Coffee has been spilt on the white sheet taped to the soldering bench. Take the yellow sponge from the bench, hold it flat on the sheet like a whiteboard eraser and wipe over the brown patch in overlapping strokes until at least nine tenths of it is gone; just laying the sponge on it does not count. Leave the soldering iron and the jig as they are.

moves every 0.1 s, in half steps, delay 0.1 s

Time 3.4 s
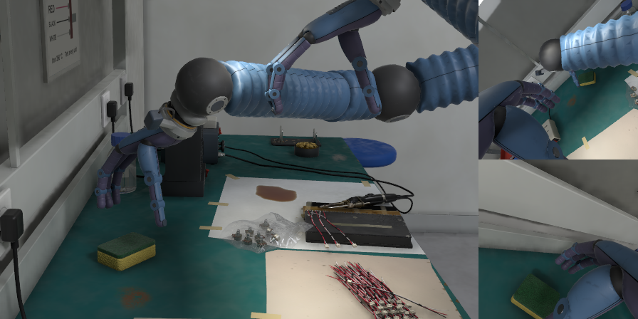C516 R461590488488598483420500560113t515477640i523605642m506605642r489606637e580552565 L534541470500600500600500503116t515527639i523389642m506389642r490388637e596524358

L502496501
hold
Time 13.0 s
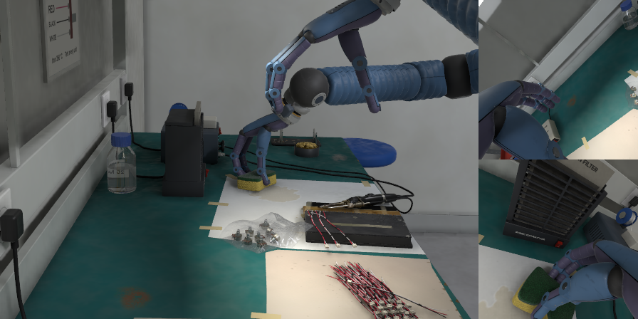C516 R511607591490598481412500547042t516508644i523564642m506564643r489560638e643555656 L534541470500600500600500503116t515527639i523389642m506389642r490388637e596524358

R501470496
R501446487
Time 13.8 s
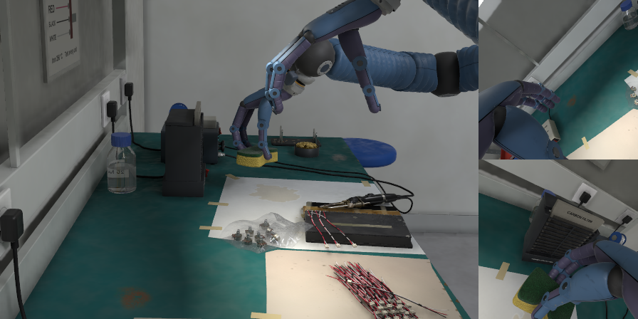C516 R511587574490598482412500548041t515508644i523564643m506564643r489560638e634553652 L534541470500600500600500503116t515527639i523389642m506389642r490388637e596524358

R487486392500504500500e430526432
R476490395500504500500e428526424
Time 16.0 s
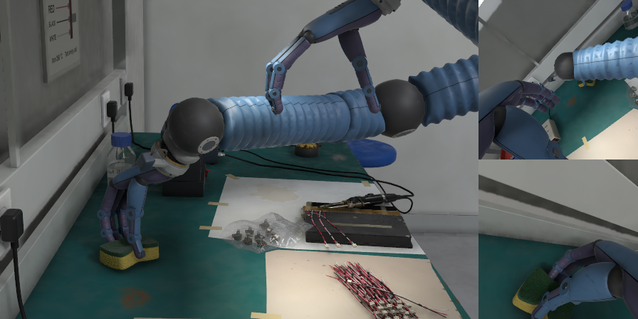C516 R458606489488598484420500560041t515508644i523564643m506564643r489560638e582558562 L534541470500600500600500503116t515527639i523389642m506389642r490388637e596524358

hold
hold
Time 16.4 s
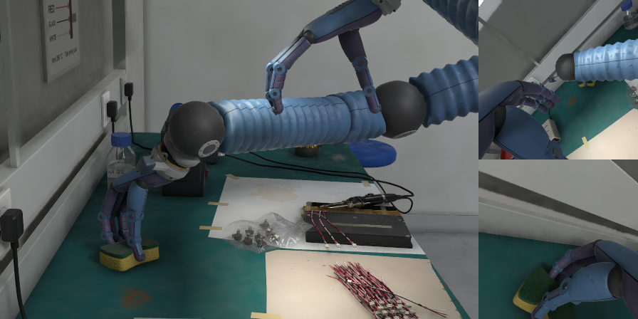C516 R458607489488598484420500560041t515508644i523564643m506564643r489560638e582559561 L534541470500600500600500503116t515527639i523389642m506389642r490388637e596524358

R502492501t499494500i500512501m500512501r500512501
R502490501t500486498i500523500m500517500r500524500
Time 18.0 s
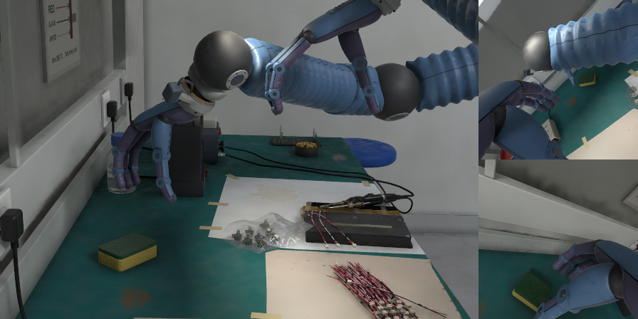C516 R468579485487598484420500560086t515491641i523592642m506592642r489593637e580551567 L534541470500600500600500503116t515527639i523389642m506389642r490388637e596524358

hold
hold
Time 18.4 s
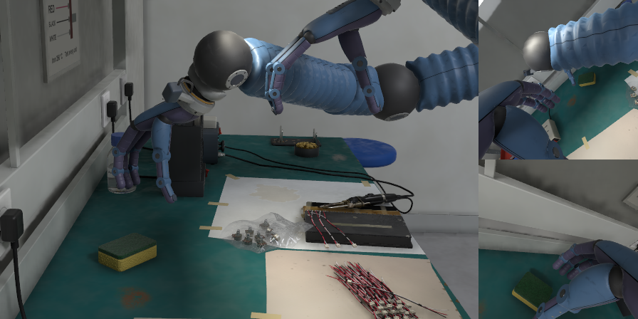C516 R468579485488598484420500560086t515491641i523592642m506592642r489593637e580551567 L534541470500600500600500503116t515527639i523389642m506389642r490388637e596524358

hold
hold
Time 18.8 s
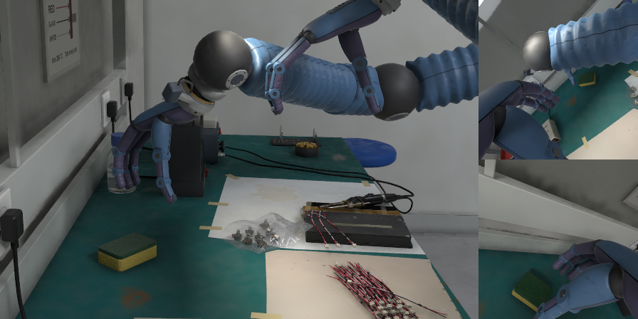C516 R468579485488598484420500560086t515491641i523592642m506592642r489593637e580551567 L534541470500600500600500503116t515527639i523389642m506389642r490388637e596524358

hold
hold
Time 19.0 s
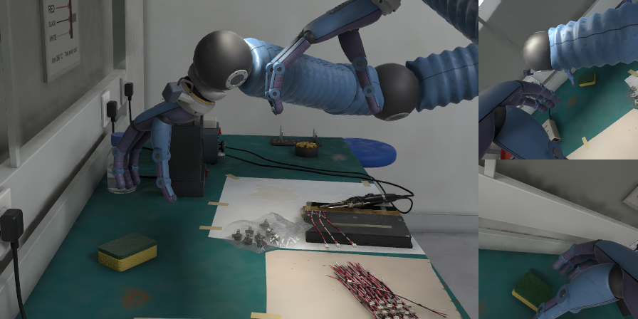C516 R468579485488598484420500560086t515491641i523592642m506592642r489593637e580551567 L534541470500600500600500503116t515527639i523389642m506389642r490388637e596524358

hold
hold
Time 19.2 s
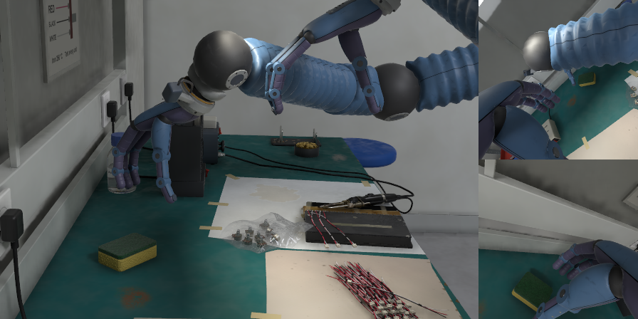C516 R468579485488598484420500560086t515491641i523592642m506592642r489593637e580551567 L534541470500600500600500503116t515527639i523389642m506389642r490388637e596524358

hold
hold
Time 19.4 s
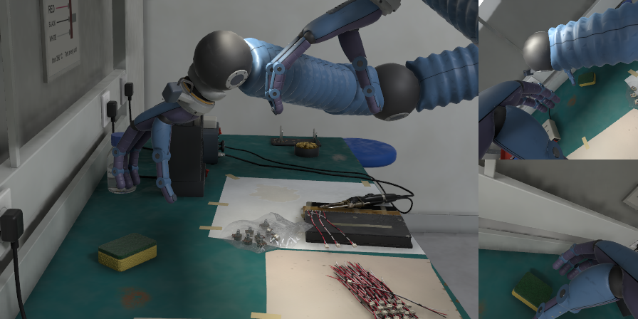C516 R468579485488598484420500560086t515491641i523592642m506592642r489593637e580551567 L534541470500600500600500503116t515527639i523389642m506389642r490388637e596524358

done
